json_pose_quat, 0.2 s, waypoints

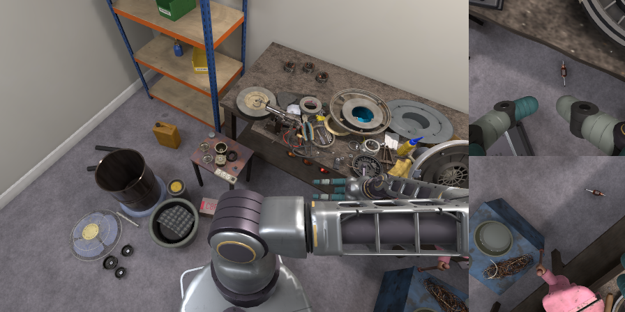R 718 2 1017, 0 0 -100, 0 100 0, 202, tips 0 -119 232, 37 116 235, 0 116 235, -37 116 235. L 627 379 753, 2 28 -96, 93 -36 -8, 23, tips 0 27 231, 37 -152 217, 0 -24 234, -37 -152 217. Camera -5 67 1902, 11 49 -86, 98 -22 0
{"right": {"position": [0.718, 0.002, 1.017], "rotation": [0.001, 0.001, -1.000, 0.001], "gripper": 0.202, "thumb": [0.000, -0.119, 0.232], "index": [0.037, 0.116, 0.235], "middle": [0.000, 0.116, 0.235], "ring": [-0.037, 0.116, 0.235]}, "left": {"position": [0.627, 0.379, 0.753], "rotation": [0.109, -0.820, -0.555, -0.087], "gripper": 0.023, "thumb": [0.000, 0.027, 0.231], "index": [0.037, -0.152, 0.217], "middle": [0.000, -0.024, 0.234], "ring": [-0.037, -0.152, 0.217]}}

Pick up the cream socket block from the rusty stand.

{"right": {"position": [0.717, 0.002, 1.017]}, "left": {"position": [0.626, 0.378, 0.755], "rotation": [0.105, -0.820, -0.555, -0.089], "gripper": 0.028, "thumb": [0.000, 0.029, 0.232], "index": [0.037, -0.160, 0.210], "middle": [0.000, -0.026, 0.234], "ring": [-0.037, -0.160, 0.210]}}
